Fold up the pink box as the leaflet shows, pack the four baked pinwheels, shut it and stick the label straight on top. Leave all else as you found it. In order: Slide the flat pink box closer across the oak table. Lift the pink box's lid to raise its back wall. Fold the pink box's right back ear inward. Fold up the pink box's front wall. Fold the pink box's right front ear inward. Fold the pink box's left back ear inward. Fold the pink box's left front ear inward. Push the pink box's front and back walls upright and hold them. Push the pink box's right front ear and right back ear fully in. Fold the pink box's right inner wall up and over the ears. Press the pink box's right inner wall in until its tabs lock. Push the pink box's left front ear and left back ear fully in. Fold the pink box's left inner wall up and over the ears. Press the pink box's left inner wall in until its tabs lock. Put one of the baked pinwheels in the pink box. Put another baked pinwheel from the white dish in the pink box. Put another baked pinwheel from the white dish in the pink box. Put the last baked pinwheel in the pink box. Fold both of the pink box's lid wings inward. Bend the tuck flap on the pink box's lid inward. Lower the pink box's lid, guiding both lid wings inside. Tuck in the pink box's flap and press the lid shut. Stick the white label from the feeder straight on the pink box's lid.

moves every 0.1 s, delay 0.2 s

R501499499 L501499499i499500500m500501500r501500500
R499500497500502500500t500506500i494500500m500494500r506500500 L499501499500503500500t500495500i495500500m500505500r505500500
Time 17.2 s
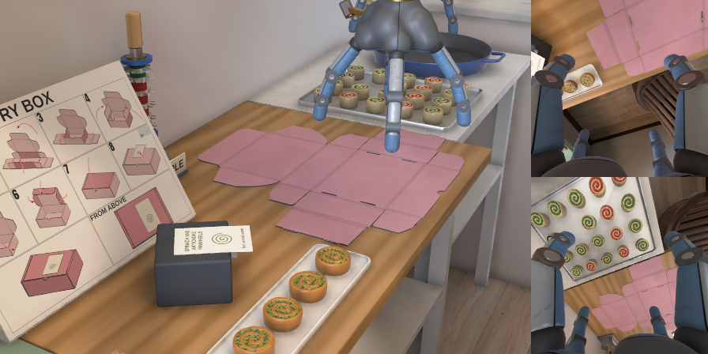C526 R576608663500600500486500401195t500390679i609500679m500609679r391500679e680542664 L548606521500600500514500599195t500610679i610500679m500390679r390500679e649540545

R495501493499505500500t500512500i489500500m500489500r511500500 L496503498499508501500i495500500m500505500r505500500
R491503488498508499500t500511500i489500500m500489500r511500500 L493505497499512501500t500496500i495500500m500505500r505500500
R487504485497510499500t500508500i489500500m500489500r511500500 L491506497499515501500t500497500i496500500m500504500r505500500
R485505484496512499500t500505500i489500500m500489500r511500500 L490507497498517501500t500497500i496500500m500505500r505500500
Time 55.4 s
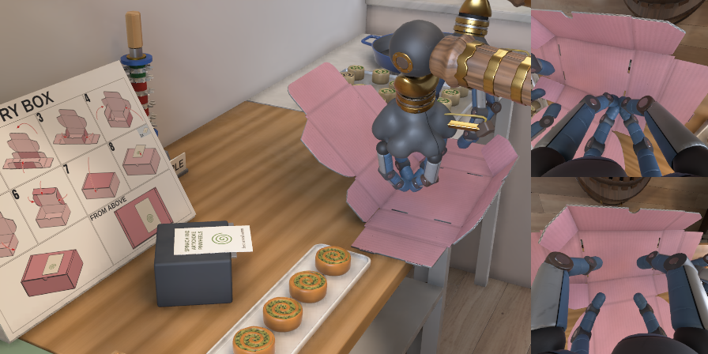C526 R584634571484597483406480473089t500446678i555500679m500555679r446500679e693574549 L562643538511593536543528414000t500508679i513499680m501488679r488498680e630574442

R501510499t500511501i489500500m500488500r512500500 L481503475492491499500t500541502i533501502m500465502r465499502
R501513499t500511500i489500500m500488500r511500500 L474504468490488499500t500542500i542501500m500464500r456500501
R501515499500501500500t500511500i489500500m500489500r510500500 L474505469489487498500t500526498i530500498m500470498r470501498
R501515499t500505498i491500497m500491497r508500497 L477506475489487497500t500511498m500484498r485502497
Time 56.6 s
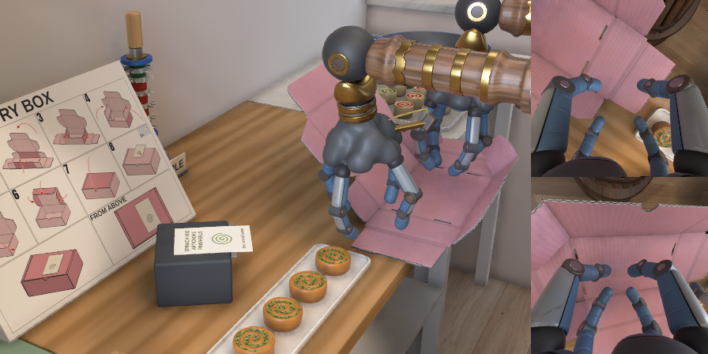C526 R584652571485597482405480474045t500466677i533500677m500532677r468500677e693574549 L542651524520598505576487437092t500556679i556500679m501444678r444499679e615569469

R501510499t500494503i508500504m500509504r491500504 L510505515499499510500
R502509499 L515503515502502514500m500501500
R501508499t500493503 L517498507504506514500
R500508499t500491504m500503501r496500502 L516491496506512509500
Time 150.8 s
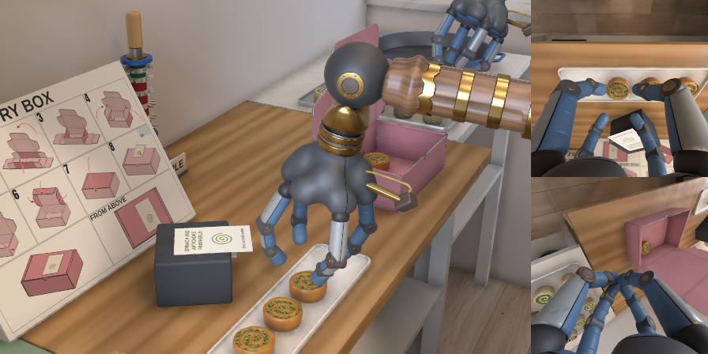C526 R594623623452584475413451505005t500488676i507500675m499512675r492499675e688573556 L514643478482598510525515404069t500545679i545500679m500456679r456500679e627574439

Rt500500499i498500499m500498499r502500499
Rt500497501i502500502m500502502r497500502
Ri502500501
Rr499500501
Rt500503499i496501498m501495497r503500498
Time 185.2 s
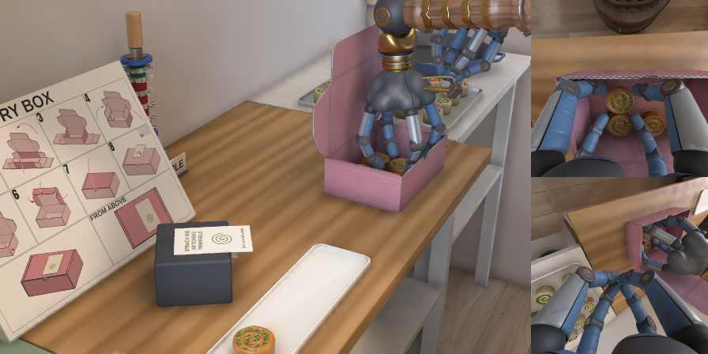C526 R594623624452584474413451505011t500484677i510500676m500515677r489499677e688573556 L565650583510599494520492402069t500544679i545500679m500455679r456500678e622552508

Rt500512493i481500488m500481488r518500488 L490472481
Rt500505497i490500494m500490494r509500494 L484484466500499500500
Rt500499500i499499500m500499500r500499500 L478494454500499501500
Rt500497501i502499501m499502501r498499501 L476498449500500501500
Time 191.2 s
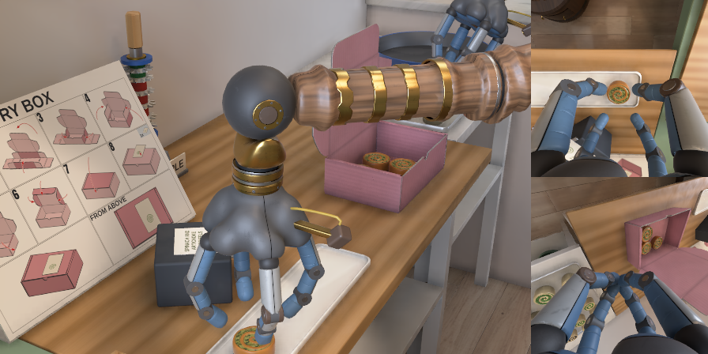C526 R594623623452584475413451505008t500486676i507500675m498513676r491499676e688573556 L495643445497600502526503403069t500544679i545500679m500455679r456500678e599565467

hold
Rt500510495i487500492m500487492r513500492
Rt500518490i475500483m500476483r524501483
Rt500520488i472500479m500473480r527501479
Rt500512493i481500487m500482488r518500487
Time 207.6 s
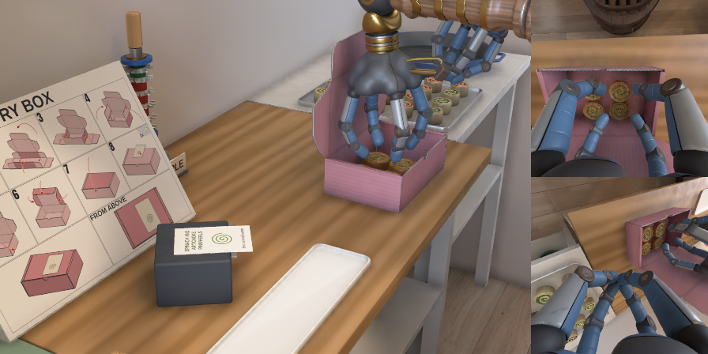C526 R594623624452584474413451505012t500483677i509498677m499514676r490498677e688573556 L555637569510599494521492403069t500545679i545500679m500456679r455500679e623557500

Rt500515491i480500486m501480487r520500486
Rt500514492i481500487r518500487
Rt500506497i491500495m501491495r509500495
Rt500499501i500499501m500501501r500500501
Rt500498501i501499501m500502501r498500501
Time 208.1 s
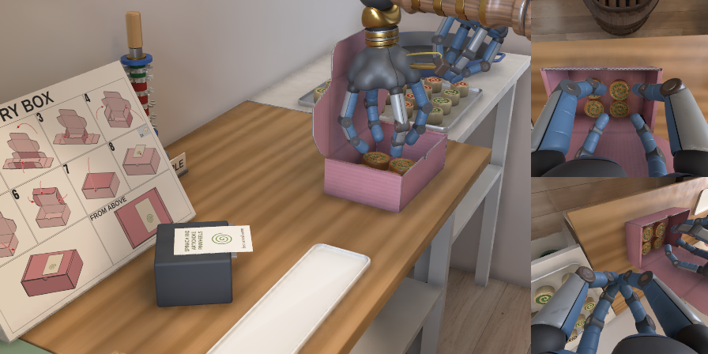C526 R594623624452584475413451505011t500483678i509498677m500513677r490498677e688573556 L555637569510599494521492403069t500545679i545500679m500456679r455500679e623557500

Rt500499500
hold
Rt500503498i497499498m500497498r503500498
Rt500511493i485499489m501485490r516500490
Rt500516490i478499484m501478485r523500485
Rt500509495i487499492m501488493r514500492
Rt500502499i496500498m500498499r504500498
Rt500498501i501500501m500503502r499500501
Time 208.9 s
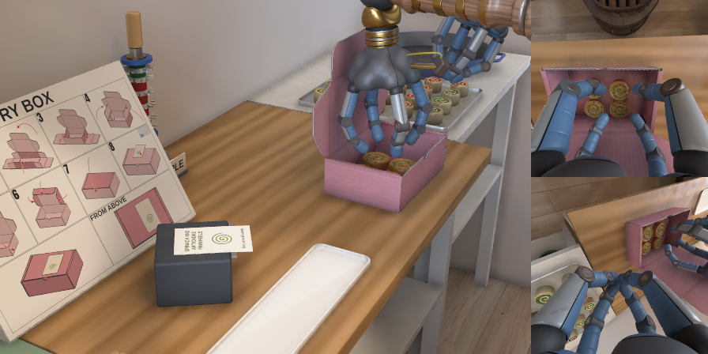C526 R594623624452584475413451505011t500483677i509498677m500513676r491498677e688573556 L555637569510599494521492403069t500545679i545500679m500456679r455500679e623557500

Rr499501501
hold
Rt500501500m500499500r501500500
Rt500507496i491500494m500490494r510500494
Rt500515491i479499486m500478486r522500485
Rt500519488i474499480m500473481r527501480
Rt500512493i483500488m500483489r518501488
Rt500505497i492500495m500492496r509501495
Rt500499500i501500500m501501501r500501500
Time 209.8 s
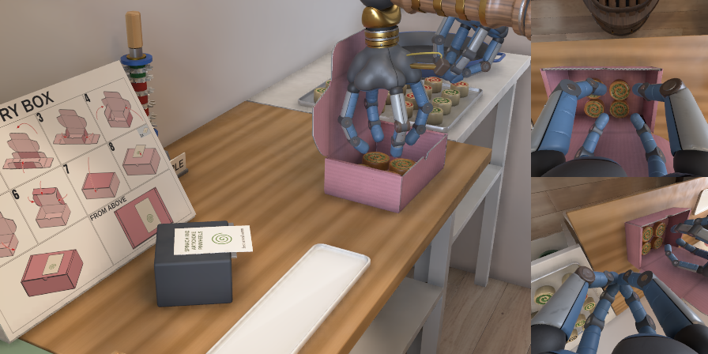C526 R594623624452584475413451505011t500482677i510498677m501513677r491498677e688573556 L555637569510599494521492403069t500545679i545500679m500456679r455500679e623557500

Rt500498501i502501501m501502501r499500501
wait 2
Rt500507496i491500494m500490494r509500494
Rt500515491i479501486m500479486r521500485
Rt500518488i474501481m500474481r526500480
Rt500511493i483501489m500483489r517500488
Rt500504497i492500495m500492495r508500495
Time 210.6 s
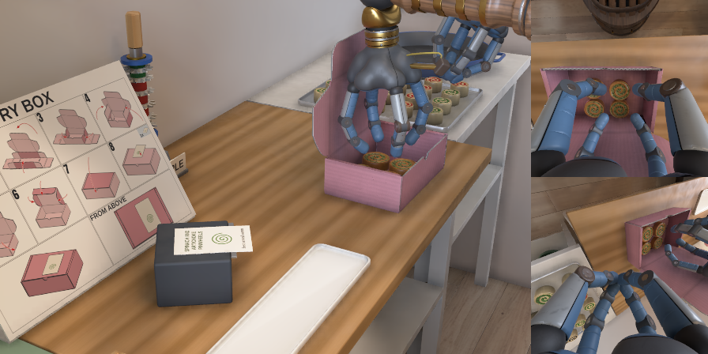C526 R594623624452584474413451505006t500485676i508498675m500511675r492498676e688573556 L555637569510599494521492403069t500545679i545500679m500456679r455500679e623557500

Rt500498501i501500501m500501501r499500501
Rt500497501i502500501m500503501r498500501
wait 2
Rt500508497i490501495m500489495r510501495
Rt500517491i478501486m500477486r522501485
Rt500520488i473501480m500472481r527501480
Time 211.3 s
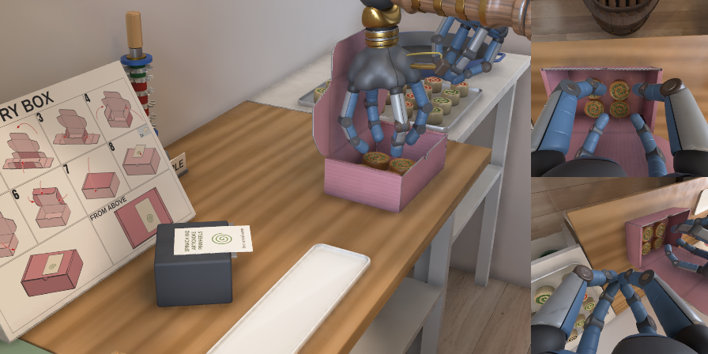C526 R594623624452584475413451505012t500482677i510498676m500514676r491498677e688573556 L555637569510599494521492403069t500545679i545500679m500456679r455500679e623557500

Rt500512493i482501488m500482489r518501488
Rt500505497i491500494m499491495r509500494
Rt500499500i500500501m499500500r501500500
Rt500498501i501500501m499501501r499500501
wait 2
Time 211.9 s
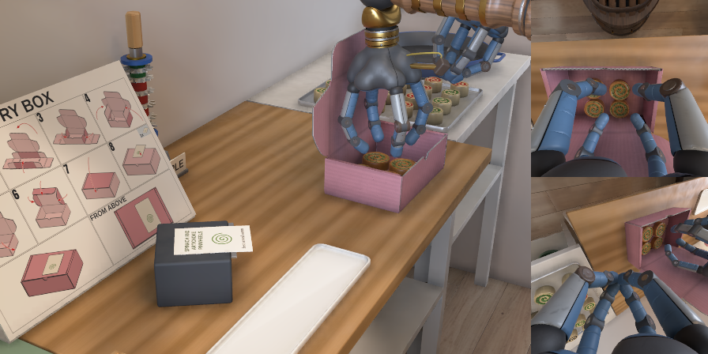C526 R594623624452584475413451505009t500483677i509498677m500512676r491498677e688573556 L555637569510599494521492403069t500545679i545500679m500456679r455500679e623557500

Rt500503499i497500498m499496498r504500498
Rt500511494i484499490m499484490r516500490
Rt500516490i477499484m499477484r523500484
Rt500509495i487499492m499486492r514500491
Rt500502499i496500498m500496498r504500497
Rt500498501i501500501m500502501r499500501
Rt500499500r499500500
Rr501500500
Rm500499499r501500499
hold
Ri499500499
Rr502501499 Lm500499500
R496495499t500497501i504499501m499503501r496501501 L499492492502500501500t500505500i505500500m500494500r495500500
R489489499501500499500t500483502i522499503m499520503r479501503 L497482483505499503500
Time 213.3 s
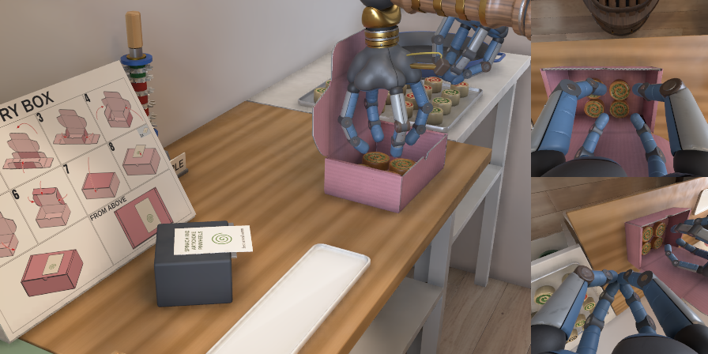C526 R594623624452584475413451505011t500482677i509498677m500513677r490498677e688573556 L555637569510599494521492403069t500545679i545500679m500456679r455500679e623557500

R481483499t500473502i535500503m499536503r460501505 L494474472509498505500
R476479499502499499500t500473500i535501501m500535501r471501500 L490467464512498506500
R473477499502498498500t500483500i525502500r476501499 L485463462513498506500
R472477499502497496500i512502499m501509499r489501498 L480463464514497505500
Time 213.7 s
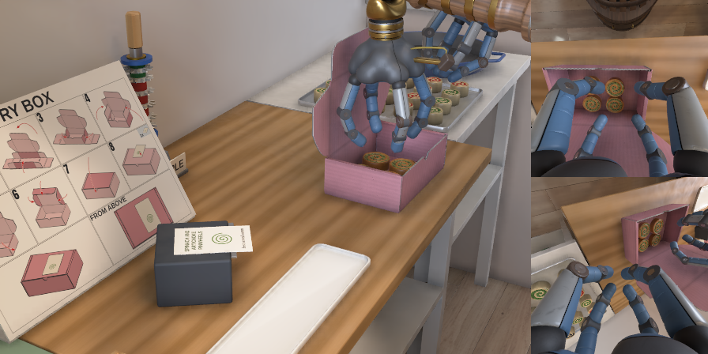C526 R588618624452584475412452505057t500461679i533497680m499537680r464499681e682572558 L553629561504600503523502403080t500549679i549500679m500450679r451500679e627565485

R470479499502497496500t500498500 L472466469516497503500
R469482499502497496500r498500500 L464468475517497501500e494503487
R471489496501498496500m500499500 L457474483516497498500e489496513
R476496491 L452482493514496495500
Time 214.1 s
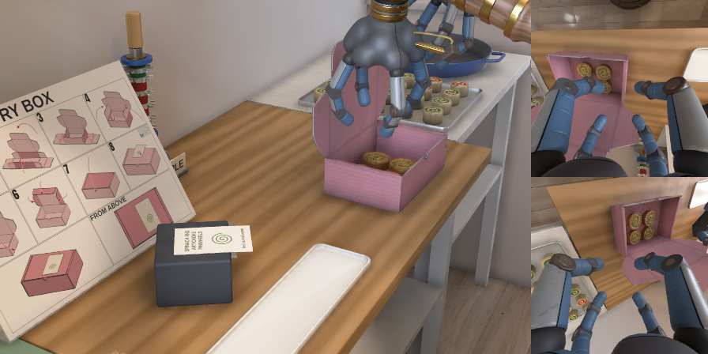C526 R574608624459588476410457499083t500449679i551499679m500552679r449500679e668569563 L540611547497596529527529408080t500550679i549500679m500450679r450500679e627570471

R481503486 L458491506511496493500
R484508483t500501500i499501500m500499500r501500500 L472500517508496493500
R487511481 L491509524504497495500
R487511480 L507515528
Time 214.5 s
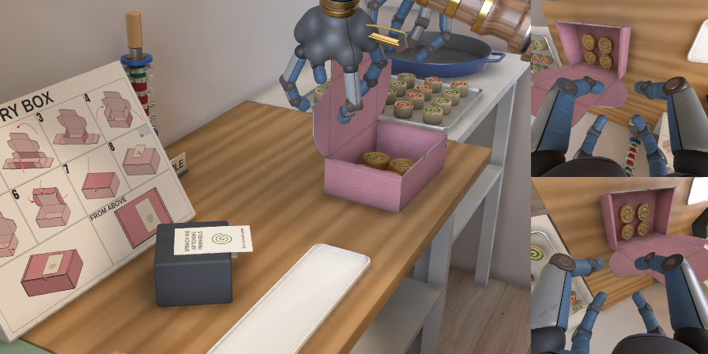C526 R565608620461589476409459498082t500449679i551499679m500551679r449500679e664568563 L524607548503590544534540415080t500550679i549500679m500450679r450500679e617564485

R488509482 L514516527
R491508485 L513513523e506497508
R494505491 L509508515
R498502496 L504503506
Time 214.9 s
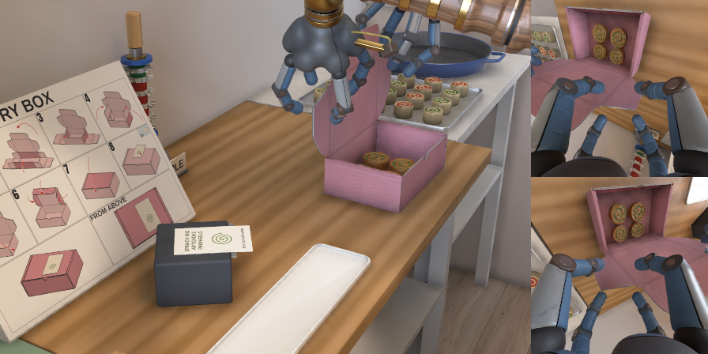C526 R559613612461589476409459498080t500450679i550500679m500550679r450500679e664569561 L526613560505589545537541416080t500550679i549500679m500450679r450500679e619563489

hold
hold
hold
hold
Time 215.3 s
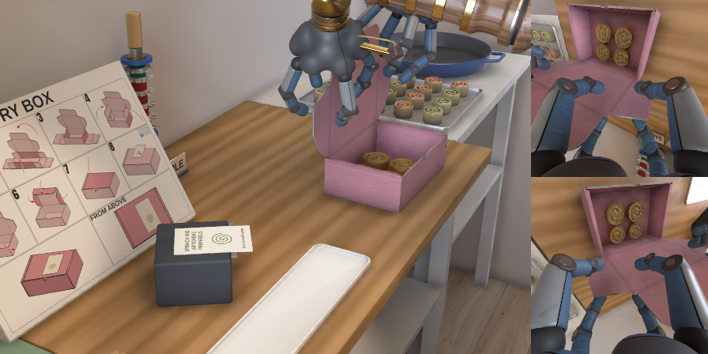C526 R558615611461589476409459498080t500450679i550500679m500550679r450500679e664569561 L527615563505589545537541416080t500550679i549500679m500450679r450500679e619562489

hold
R501498499 L502499499
hold
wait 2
R500499498499504499500 L501498499500496498500
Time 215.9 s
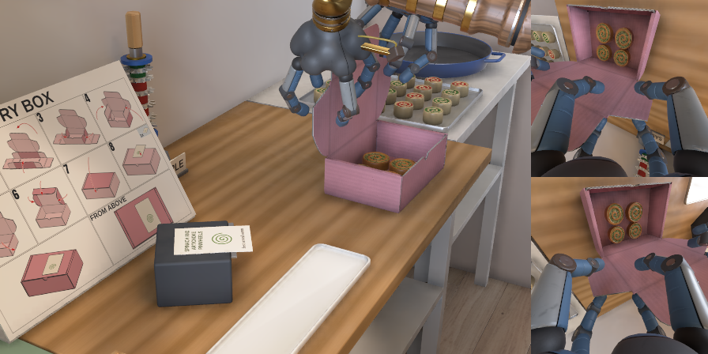C526 R558614611461589476409459498080t500450679i550500679m500550679r450500679e664569561 L527615563505589545537541416080t500550679i549500679m500450679r450500679e619563489

R500498497497508498500 L501498500500492495500
R500497497495512497500 L502497501500488494500
R500496497494514496500 L503497501500486493500
R500496496493515496500 L503497500500485493500
